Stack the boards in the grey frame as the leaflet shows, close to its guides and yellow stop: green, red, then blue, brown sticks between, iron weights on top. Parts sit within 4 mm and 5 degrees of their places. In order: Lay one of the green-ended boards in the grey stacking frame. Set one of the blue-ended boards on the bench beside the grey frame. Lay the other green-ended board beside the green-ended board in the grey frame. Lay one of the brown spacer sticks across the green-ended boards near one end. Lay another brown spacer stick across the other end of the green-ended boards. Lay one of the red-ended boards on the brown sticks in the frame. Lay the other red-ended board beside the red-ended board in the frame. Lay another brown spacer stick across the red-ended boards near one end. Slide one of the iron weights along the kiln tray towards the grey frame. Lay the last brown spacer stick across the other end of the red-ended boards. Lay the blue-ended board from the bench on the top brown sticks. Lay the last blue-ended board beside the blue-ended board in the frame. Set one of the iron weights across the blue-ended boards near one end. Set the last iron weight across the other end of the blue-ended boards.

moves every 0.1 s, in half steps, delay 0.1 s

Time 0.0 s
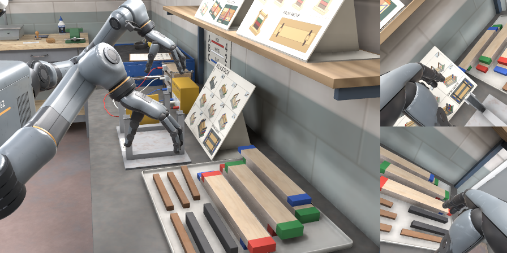C521 R478596471499600500600501494096t517487622i529606624m506607625r482607621e418583396 L479578593501600500400501506096t517513622i529394623m506393625r482393621e395588631

hold
R500494500 L500496500
R500484500e500484500 L500484500e500484500
R500468500e500468500 L500468500e500468500
R499456498e500458500 L499454498e500456500
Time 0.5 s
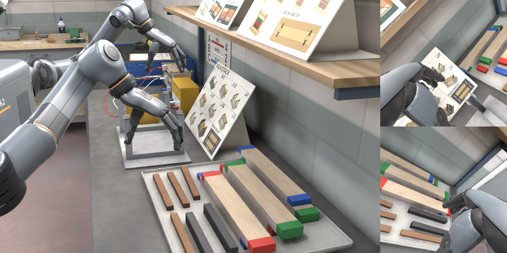C521 R479592471499600500600501494096t517487622i529606624m506607625r482607621e418579396 L479575593501600500400501506096t517513622i529394623m506393625r482393621e395584631

R497446500e501454502 L497446500e503450500
R500450500e501454502 L500448500e503452500
R500454500e500454500 L500454500e500454500
R500460500e500458500 L500460500e498458501
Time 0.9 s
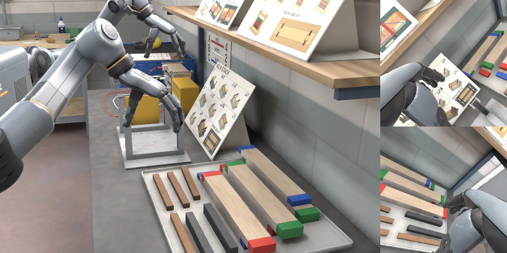C521 R478582471499600500600501494096t517487622i529606624m506607625r482607621e419571396 L479564592501600500400501506096t517513622i529394623m506393625r482393621e395576631

R500464500e500464500 L500464500e500464500
R500464500e500464500 L500464500e500464500
R500464500e500462500 L500464500e500464500
R500468500e499466498 L500466500e500468500
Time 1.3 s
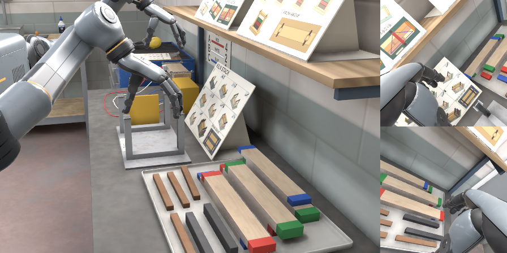C521 R478574471499600500600501494096t517487622i529606624m506607625r482607621e419562396 L479556593501600500400501506096t517513622i529394623m506393625r482393621e395567631

R500476500e496470498 L500476500e497474500
R500488500 Le493486501
hold
L500500500
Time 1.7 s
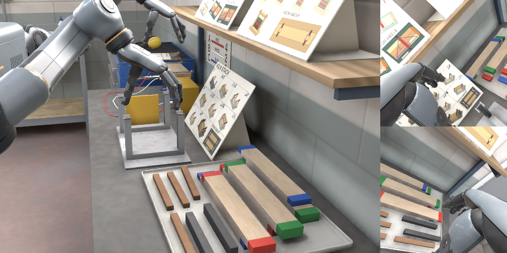C521 R478570471499600500600501494096t517487622i529606623m506607625r482607621e418556396 L479552593501600500400501506096t517513622i529394623m506393625r482393621e394562631

hold
hold
B500500501
B500500506
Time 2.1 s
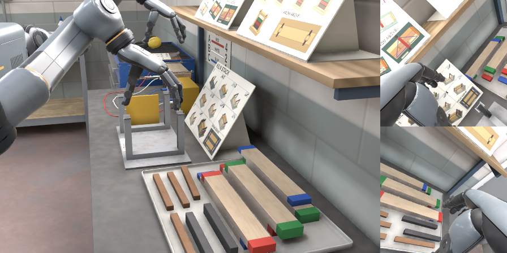C521 R478570471499600500600501494096t517487622i529606623m506607625r482607621e418556396 L479552593501600500400501506096t517513622i529394623m506393625r482393621e395562631

B499500516
B498500528
L498500504 B498500539
R498498504 L497500505 B498500547
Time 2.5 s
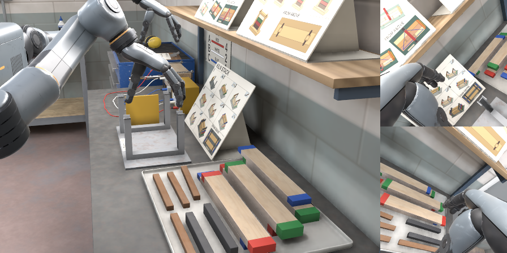C521 R480570478499600500600501500096t517487622i529606623m506607625r482607621e422556398 L474552599501600500400501500096t517513622i529394623m506393625r482393621e389562632

B497500555
R500500503 L498500501 B496500562
B496500568
B497500572
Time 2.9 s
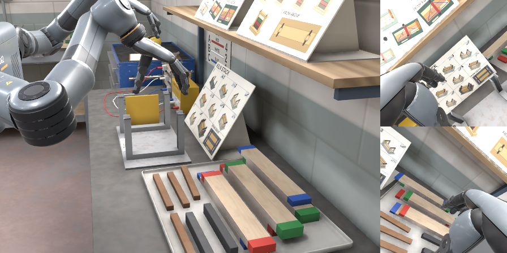C521 R482570502499600500599501517096t517487622i529606623m506607625r482607621e438556412 L454552620501600500402501482096t517513622i529394623m506393625r482393621e366562637

L497498500 B496500576
B496500579
B496500580
B496500579
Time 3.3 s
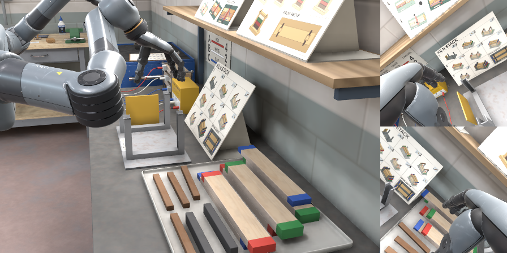C521 R477570535499600499591501542096t517487622i529606623m506607625r482607621e460556440 L419552642501600500410501457096t517513622i529394623m506393625r482393621e327562635

B495500576
B496500572
B497500566
L502500499 B497500560
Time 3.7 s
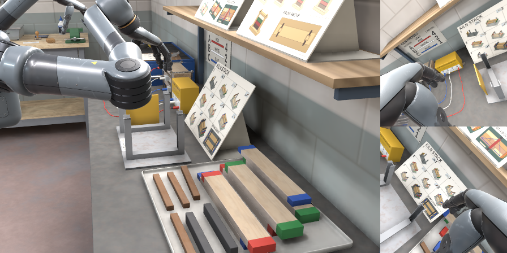C521 R467570559500600499581501559096t517487622i529606623m506607625r482607621e468556459 L389552653501600501420501440096t517513622i529394623m506393625r482393621e304562629

B497500552
B497500544
B498500534
L503498498 B499500523
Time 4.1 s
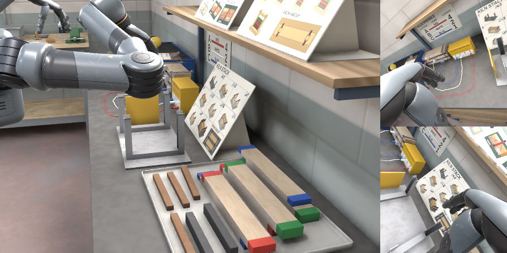C521 R455570577500600499570501572096t517487622i529606623m506607625r482607621e474556482 L364552657501600501431501428096t517513622i529394623m506393625r482393621e280562617

R503500498 B499500513
R505500496 L507500499
hold
hold
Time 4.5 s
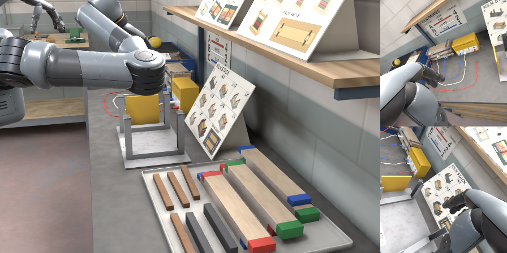C521 R454570579500600499568501573096t517487622i529606623m506607625r482607621e474556485 L361552657501600501432501426096t517513622i529394623m506393625r482393621e277562615

R500500500
hold
hold
hold
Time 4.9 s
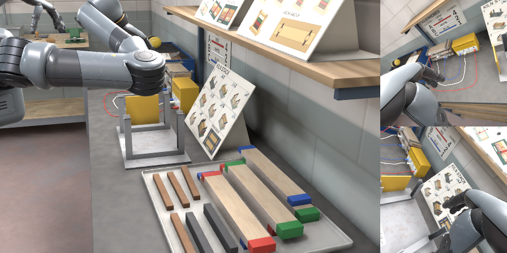C521 R454570579500600499568501573096t517487622i529606623m506607625r482607621e474556484 L361552657501600501432501426096t517513622i529394623m506393625r482393621e278562616

R517510486t500501501i500499501m500498500r500498500 L497516500
R536520472t500507502i499493501m500493500r501493500 L494536502
R554532458500502500500t500511502i499489501m500488500r501488500 L492548503
R567540450500506500500t500514501i499486501m500488500r501488500 L491554505
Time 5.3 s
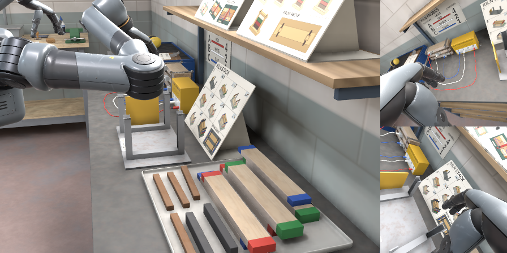C521 R459573575500600499568501573095t517491623i529601624m506603625r482602621e474557479 L360557657501600501432501427096t517513622i529394623m506393625r482393621e277565614

R575544444500510500500t500513500i499489500m500488500r501488500 L491558505
R575546444500512500500t500504500i500498500m500499500r500495500 L489558506
R574548442500514500500t500517500i499490500m500494500r500495500 L489560506
R573546441500514500500t500502500i500498500m500497500e470470422 L489560506
